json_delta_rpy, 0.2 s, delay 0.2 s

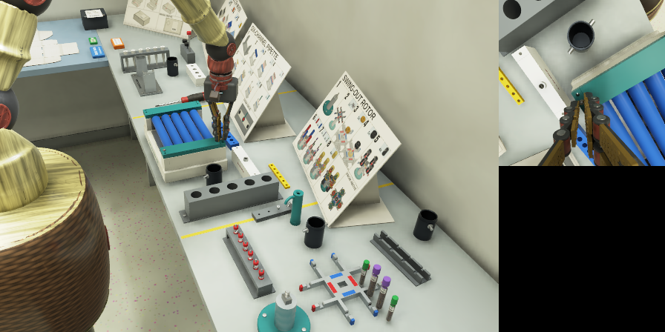R 586 307 124, 0 0 -100, -88 48 0, 7. Base. Camera 205 -851 886, 31 75 -59, 93 -36 3

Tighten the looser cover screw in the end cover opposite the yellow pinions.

{"arm": {"position": {"x": 0.4, "y": -2.9, "z": 0.1}, "rotation": {"roll": -0.1, "pitch": -0.3, "yaw": -25.3}, "grip": 0.00}}
